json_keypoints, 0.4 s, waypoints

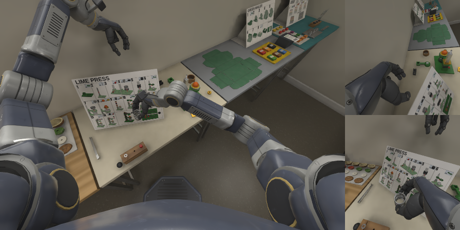R 417 158 215, -30 48 -82, 86 51 -2, 30, tips 15 23 124, 23 68 125, 6 68 125, -10 43 56, -22 42 51. L 662 231 366, -15 -19 -97, -93 36 8, 42, tips 15 -19 124, 24 -75 125, 6 -75 125, -10 -41 66, -22 -39 60. Base. Head 0 58. Camera 104 1 700, 53 0 -85, 0 -100 0
{"right": {"points": [452.5, 99.9, 313.5, 395.1, 145.3, 215.2, 438.3, 170.6, 214.4], "thumb": [14.8, 23.1, 124.1], "index": [23.4, 68.4, 125.3], "middle": [6.2, 67.9, 125.0], "ring": [-10.1, 42.7, 56.0], "little": [-21.9, 41.8, 51.1]}, "left": {"points": [680.8, 253.8, 482.5, 633.5, 242.1, 368.6, 690.9, 219.6, 363.8], "thumb": [15.3, -18.5, 124.3], "index": [24.2, -75.3, 125.0], "middle": [6.5, -75.4, 125.3], "ring": [-10.1, -40.5, 66.1], "little": [-21.5, -38.7, 59.8]}, "base": [0.0, 0.0, 0.000], "head": [0.001, 1.011]}

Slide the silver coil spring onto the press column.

{"right": {"points": [531.6, -7.1, 372.3, 484.1, 45.4, 273.8, 515.8, 61.0, 273.2], "thumb": [16.1, 39.9, 120.1], "index": [22.3, 59.4, 123.3], "middle": [6.1, 61.1, 122.9], "ring": [-10.6, 42.1, 56.2], "little": [-21.3, 41.0, 51.5]}, "left": {"points": [680.8, 253.5, 482.6, 633.7, 241.8, 368.6, 690.9, 219.4, 363.9], "thumb": [15.3, -18.6, 124.3], "index": [24.1, -74.6, 124.9], "ring": [-10.1, -40.5, 65.9], "little": [-21.0, -38.7, 59.4]}, "base": [0.1, 0.0, 0.000]}
